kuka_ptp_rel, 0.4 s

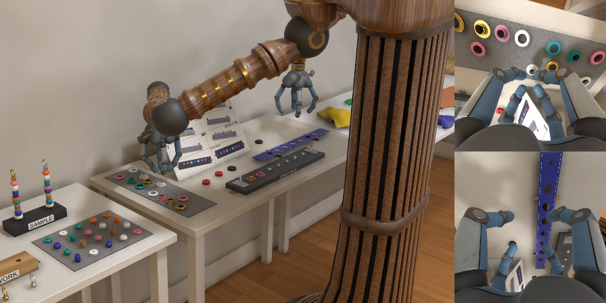R joints 72 103 -129 120 81 -50 -81, 495 -451 138, 0 0 -100, -62 79 0, 96, tips 0 -58 179, 58 0 178, 0 58 178, -58 0 178. L joints 58 63 -101 102 62 -86 -82, 629 272 76, -1 -1 -100, 64 77 -1, 30, tips 0 25 179, 25 0 179, 0 -25 179, -24 0 179. Torso joints 480. Base. Camera -725 1727 942, 55 -75 -38, -81 -59 1

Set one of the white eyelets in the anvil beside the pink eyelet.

R: PTP_REL {A1 -0.01, A2 -0.03, A3 -0.01, A4 -0.06, A5 0.03, A6 0.00, A7 -0.06}
R: GRIP(95.9)
L: PTP_REL {A1 -0.72, A2 -0.88, A3 -0.47, A4 -2.08, A5 -0.86, A6 0.91, A7 -0.34}
L: GRIP(30.8)
